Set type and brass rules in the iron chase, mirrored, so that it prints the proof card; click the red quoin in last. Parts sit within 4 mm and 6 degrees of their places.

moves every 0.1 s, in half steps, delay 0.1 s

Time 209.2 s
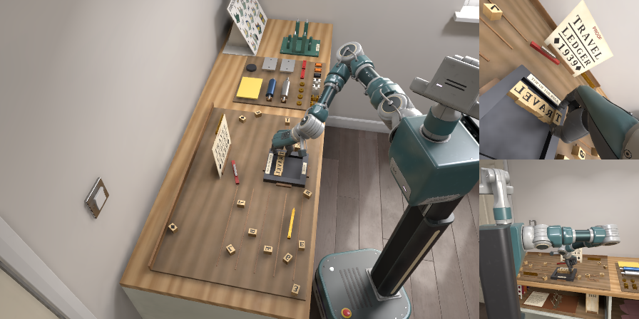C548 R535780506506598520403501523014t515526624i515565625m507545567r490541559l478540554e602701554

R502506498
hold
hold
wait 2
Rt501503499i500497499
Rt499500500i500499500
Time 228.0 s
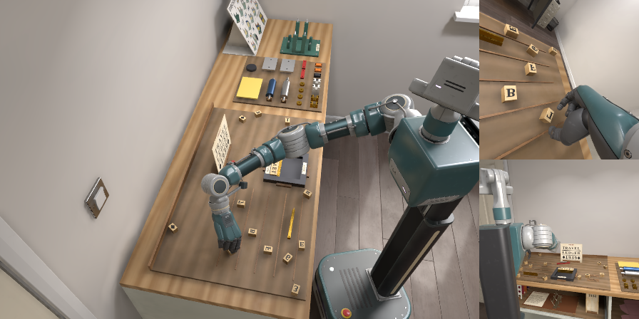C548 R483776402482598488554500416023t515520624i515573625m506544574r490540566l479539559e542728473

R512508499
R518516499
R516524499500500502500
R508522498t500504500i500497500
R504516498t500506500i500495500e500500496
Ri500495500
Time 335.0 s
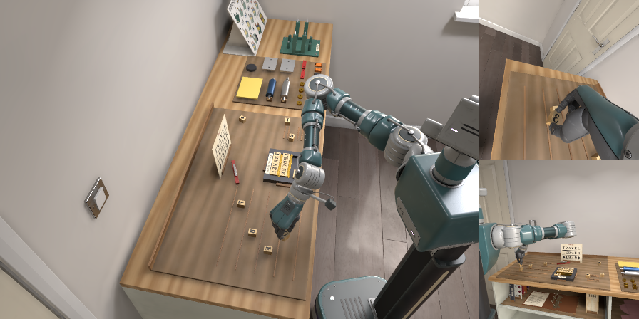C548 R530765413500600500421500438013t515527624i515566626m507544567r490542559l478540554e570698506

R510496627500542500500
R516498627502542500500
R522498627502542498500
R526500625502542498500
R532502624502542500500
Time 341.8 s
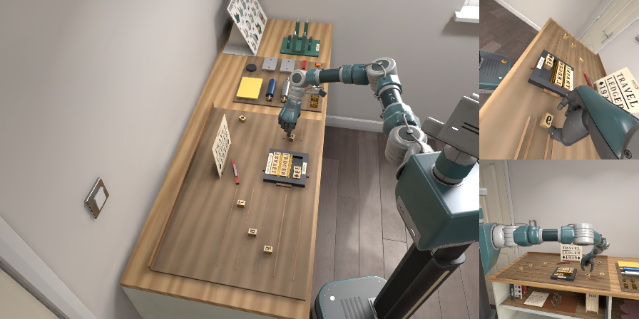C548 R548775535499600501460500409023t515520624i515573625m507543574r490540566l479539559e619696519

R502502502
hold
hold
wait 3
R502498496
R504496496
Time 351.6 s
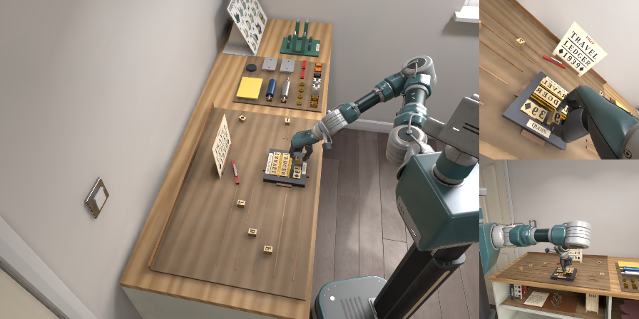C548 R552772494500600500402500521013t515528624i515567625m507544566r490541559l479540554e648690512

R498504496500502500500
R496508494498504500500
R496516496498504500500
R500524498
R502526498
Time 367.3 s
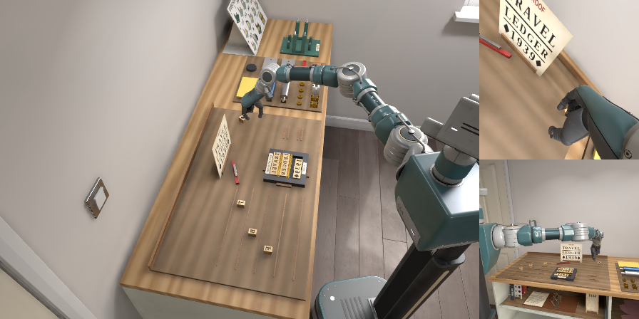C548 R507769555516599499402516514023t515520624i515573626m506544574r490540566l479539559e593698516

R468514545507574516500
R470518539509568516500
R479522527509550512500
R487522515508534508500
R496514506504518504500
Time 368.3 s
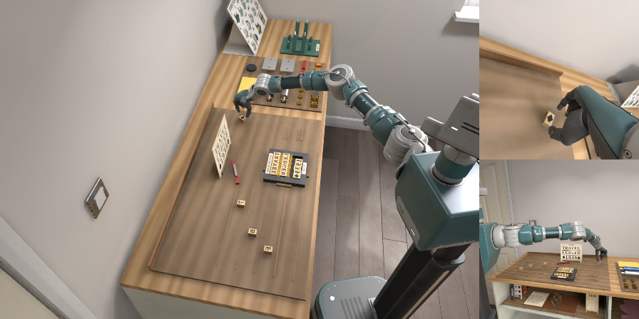C548 R497775566500600500428500569023t515520624i515573626m506544574r490540566l479539559e585697513

hold
hold
hold
R506496492
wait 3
R500508492
R498518490500502500500
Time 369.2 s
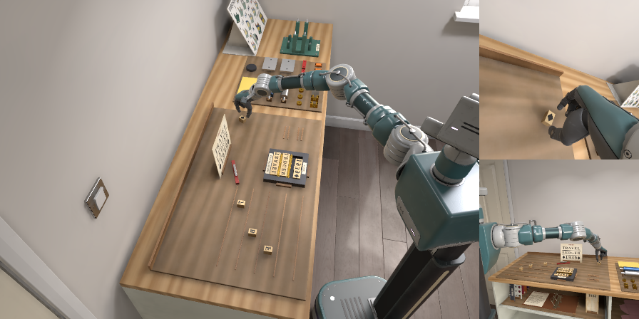C548 R498775566500600500428500569023t515520624i515573626m506544574r490540566l479539559e585698513

R498524490
R502522492t500503500i500496500
R504512494502500500500t500506500i500494500
Ri500494500
Rt500505500i500494500
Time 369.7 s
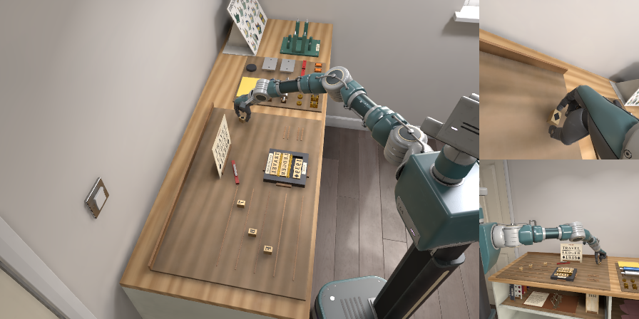C548 R497781565501600500428500569017t515524624i515569626m506543574r490540566l479539559e583699512

Rt500504500i500495500
Rt500502499i500496499
Rt501505498i501494498m500500497r500500498l500500498
R502488496r500500497
R504474494t501507499i501494499m500500497l500500497
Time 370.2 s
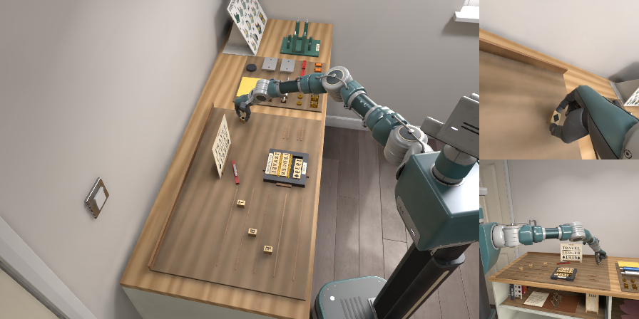C548 R497781565500600500428500569013t515526624i515565625m506544572r490540565l479539558e583699512

R509452488m500500497r500500497
R521436479500496500500t500507499m500500497r500500497l501501498
R546440450498488500500m500500497l501501498
R572454423498480500500
R587470404500476500500m500500498r499501498l500501498e629526518
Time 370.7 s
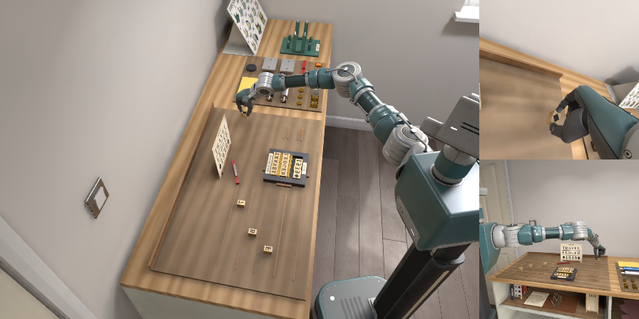C548 R505768556500600500423500564013t515527624i515566626m506544568r491540561l479540555e602697517

R591480398500474500500e624534508
R593488396498474498500e616532498
R593492396498474498500e609524489
R593496396498474500500e607522481
R593500396498474500500e603518475
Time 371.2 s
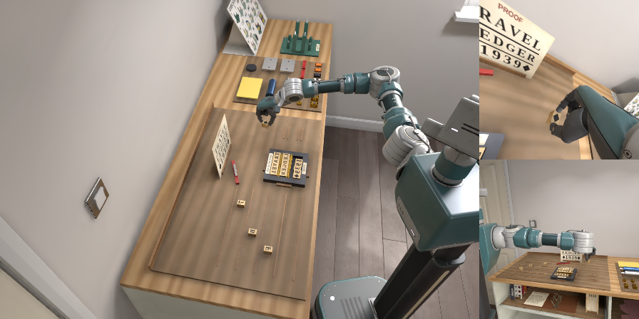C548 R528764531500600501411499546013t515527624i515566626m506544566r490541559l479541553e633705516

R593504396498472498500e598512471
R593508398498472498500
R587512404498476498500
R578518412498478498500e572494465
R555528435498484498500e549500474
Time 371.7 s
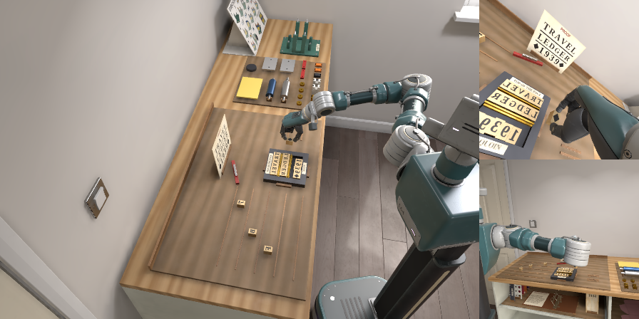C548 R550766507500600502403499525013t515527624i515566626m506544566r490541559l479541553e656706508

R532534461498490498500e527504485
R513526483
R502512494498498500500
hold
hold
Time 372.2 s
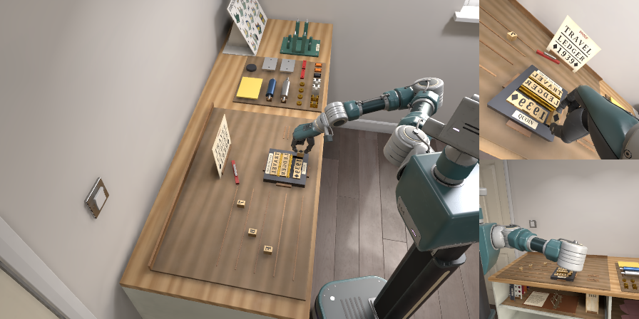C548 R554771503500600501402500521013t515527624i515566626m506544566r490541559l479541553e659707505

hold
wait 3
R496502500
hold
hold
hold
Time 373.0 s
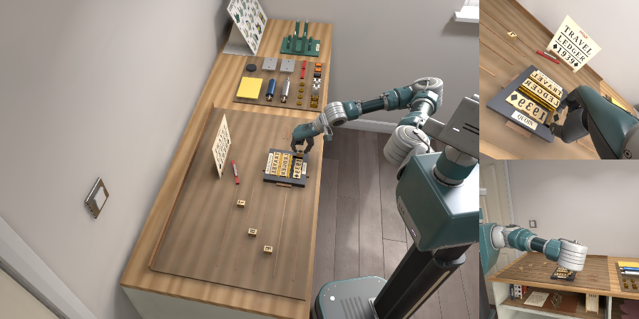C548 R554771503500600500402500521013t515527624i515566626m506544566r490541559l479541553e659707506

R496504500500502500500
R494510502500502502500
R494516502500502502500
R498518500
R498512494
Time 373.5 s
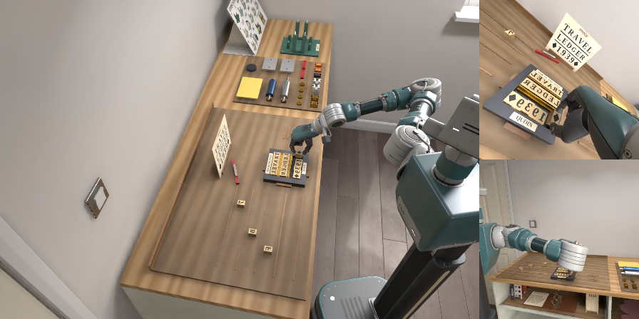C548 R553774503499600500402499522013t515527624i515566626m506544566r490541559l479541553e658708506

R498506492
R498506492
R500510496
R500512498
R500514500
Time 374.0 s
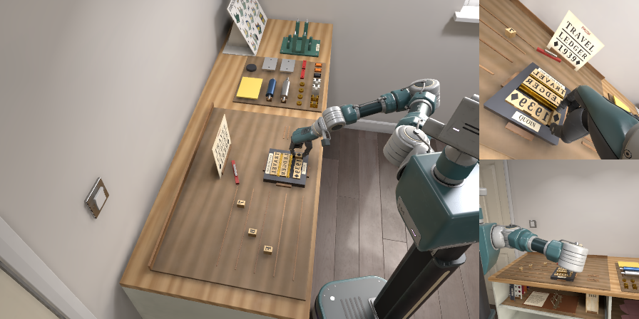C548 R553777503499600500402499522013t515527624i515566626m506544566r490541559l479541553e657709506

R500514498t502506499r500501500
R502510498
R502506498
hold
hold
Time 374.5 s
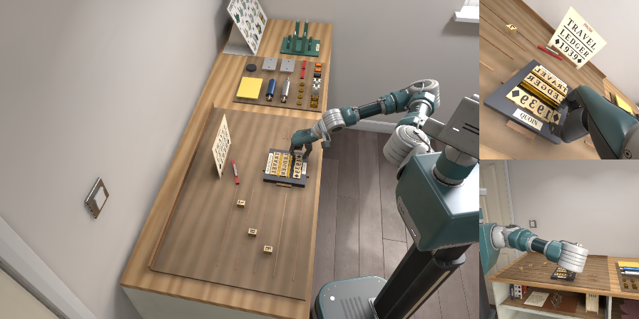C548 R553779503499600500402499522013t516527624i515566626m506544566r490542559l479541553e657709506

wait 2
Rt500503499i500497499
Rt499500500i500500501
Rt500499500i500501500
Rt500498500i500501500
Rt500498500i500502499
Rt500497500i500503500
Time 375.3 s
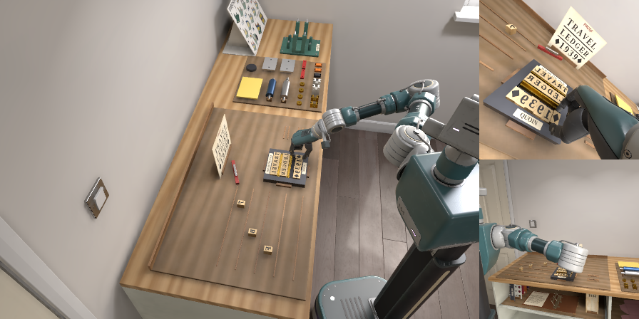C548 R553779503499600500402499522016t516525624i515567626m506544566r490542559l479541553e657709506

Ri500504500m500500502r500500502l500500502
Rl500500503
Rm500500505l500499502
Ri500502500r500500502l500500501
R500494498m500500502l500499501
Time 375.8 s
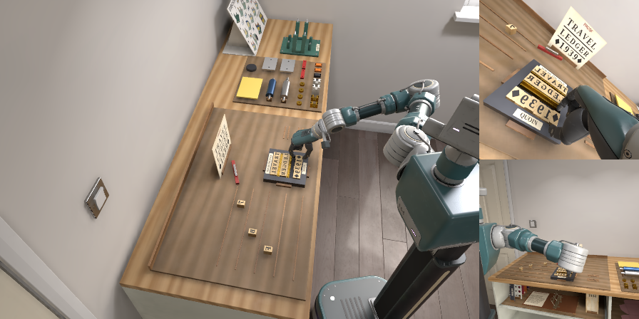C548 R553779503499600500402499522020t516523624i515571626m506543570r490541561l478541556e657709506

R500486496m500500501
R490474502502494496500r500499501e488486509
R472466509502480490500m500500501r500499501l501500501e459470526
R447468517505464482500t500494500i500504500m500500502r500500502l501500502e418456544
R423476522509448474500t500489500i500510500r500500502e385456553
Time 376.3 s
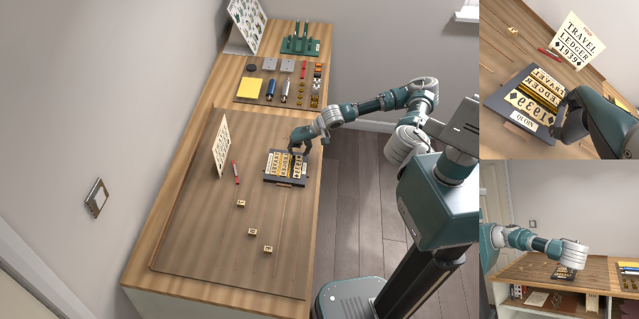C548 R549773505506600503401505509022t516521624i515573626m506543572r490541564l479540558e650703511

R407484518513436475500t500484500i500515500m500500502r500500502e368476546
R403488509517430481500l500499501
R406492503519428487500
R412496496518426493500
R414496490516426501500
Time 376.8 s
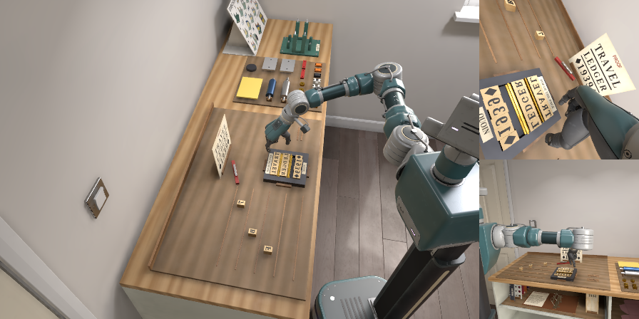C548 R527770509515597521412523459045t515506624i515588626m506543574r490541566l479539559e617698519

R417498482512426509500
R419502476507424512500
R423504468501422516500
R426506462495422520500
R430508457489424519500
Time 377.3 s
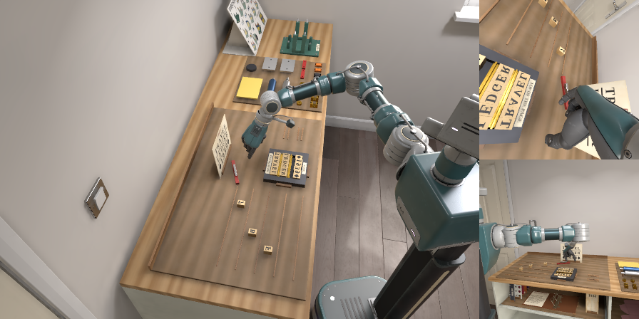C548 R504771503488595529454521414045t515505624i515588626m506543574r490541566l478539559e595697516

R434510453483426517500
R438514451479430515500
R450520456479440513500
R466522466484456509500
R483518479490474506500e447514469
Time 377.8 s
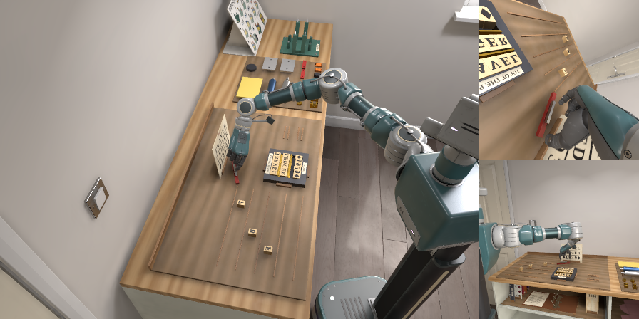C548 R487776490466594498512502401045t515505624i515588626m506543574r490541566l478539559e573701507

Re473506485
R500498496
hold
R502498498
hold
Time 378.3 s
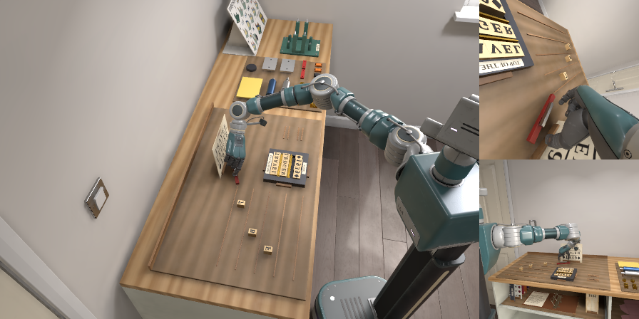C548 R486777489465594495517501401045t515505624i515588626m506543574r490541566l478539559e570701506

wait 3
R504498498
R506496498
R506496498
hold
R504498498
hold
hold
R510508496498500498500
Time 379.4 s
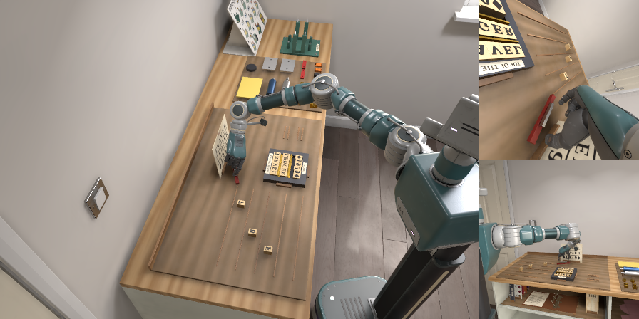C548 R486777489465594495517501401045t515505624i515588626m506543574r490541566l478539559e571701506

R518518493
R516524495500500498500
R508522496t500503500
R504514496t500506500i500494500
Ri500490500
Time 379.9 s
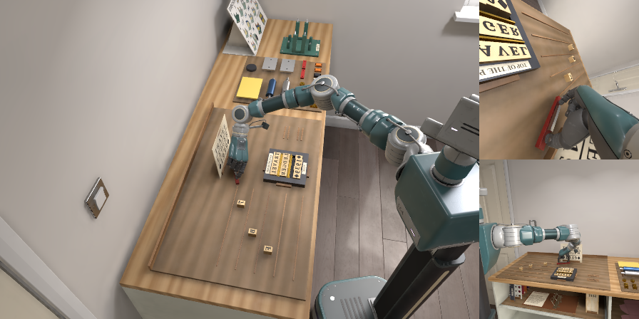C548 R489782489466594494517500401042t515508624i515586626m506543574r490541566l478539559e571703506

R502502498
Rt500504500i500496500
Rt500504500i500502500
hold
Rt500504500
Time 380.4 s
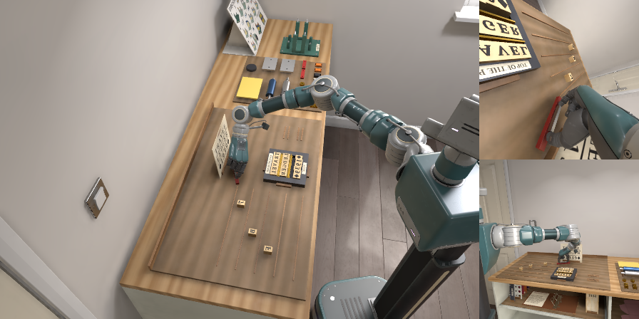C548 R489782489466594494517500401038t514510624i515584626m506543574r490541566l478539559e571703506

Rt501504500
Rt501504500
hold
Rt501504500
hold
Rt501503500i501498500
Rt501507500i501493500m500500497r500500498l500501498
Rr500500497l501500497
Rt501508500m500500497l501501497
R502494498m500500497r500500497l501501498
R504482498m500500497r500500497l500500498
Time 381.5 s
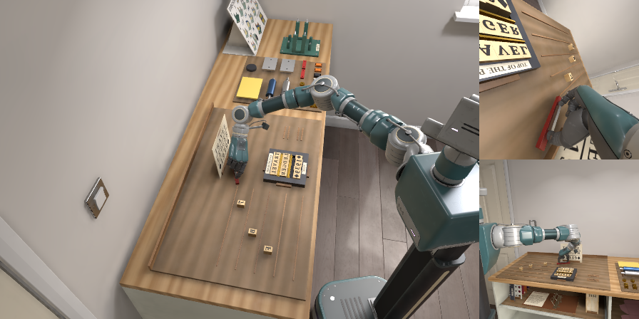C548 R489782489467594494517500401036t515512625i515584626m506543570r490540562l479540556e571703506

R510456496i501493499m500500497l500500498
R522434497500502500500m500500497r500500497l500500498
R560436497500508500500
R602454497500516500500t500507499i500494500m500500497r500501498l500501498
R630470498500520500500
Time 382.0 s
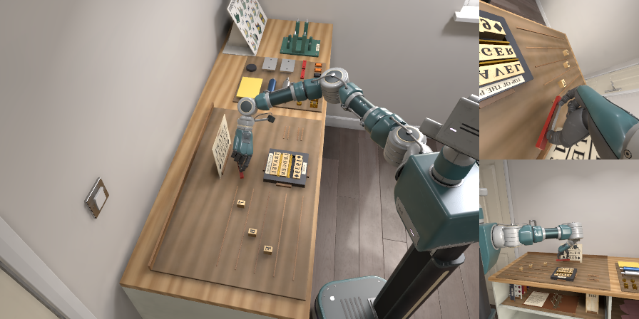C548 R503769489466594497509500400036t515513624i515584625m506544565r490541558l478541553e587698514

R634480498500520500500
R632488496498520500500i500493500m500501499r499501499
R632494494498520500500
R632498494498520500500
R632500496500520500500e645508481
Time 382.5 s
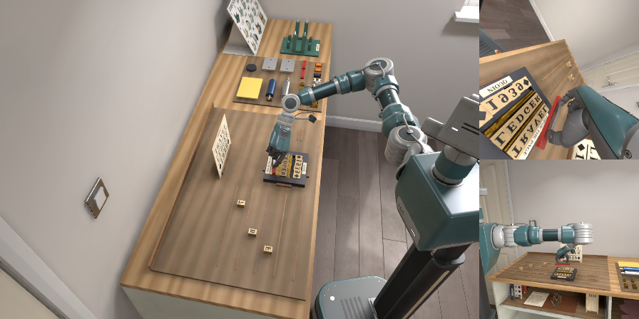C548 R537767489465594503491500400036t515513624i515584625m506544564r490542557l478541552e625694518

R624506498500518498500e636512470
R610512497498516498500
R578520498498512498500
R544528498500508500500
R516522497
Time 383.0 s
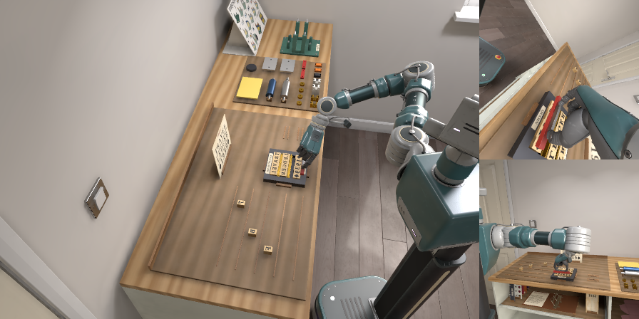C548 R558771489466594507480500402036t515513624i515584625m506544564r490542557l478541552e651695511

hold
R500500498
hold
R500498498
hold
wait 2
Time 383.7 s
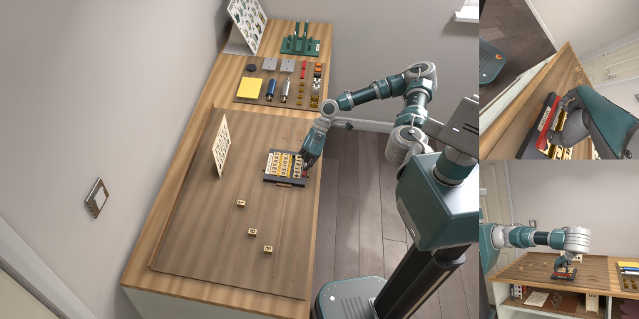C548 R558772489466594507479500402036t515513624i515584625m506544564r490542557l478541552e651695511

hold
R496500498
hold
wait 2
R500512496
R498524496502498502500
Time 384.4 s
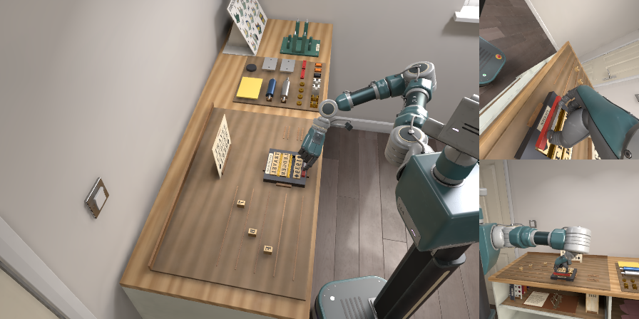C548 R558773489466594507479500402036t515513624i515584625m506544564r490542557l478541552e650695511

R492522498
R486510499
R484502499
R484498501502500502500t499507500i501493500
R490498502503500512500
